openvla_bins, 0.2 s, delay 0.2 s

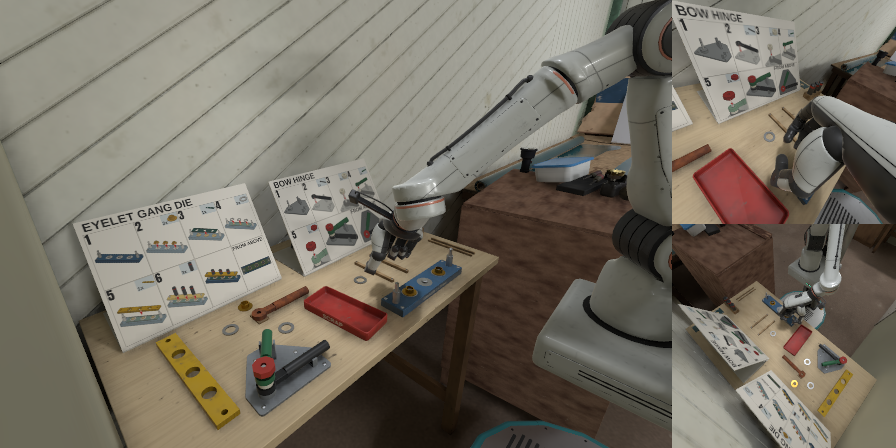R 89 102 862, -32 82 48, 29 -40 87, 12, tips 24 43 154, 25 91 156, 9 62 105, -14 58 93, -31 56 84. Base. Camera 546, -2 -92 -39

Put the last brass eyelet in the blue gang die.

91 129 127 128 120 125 23 128 128 128 128 128 128 128 128 128 128 128 128 128 128 128 128 128 128
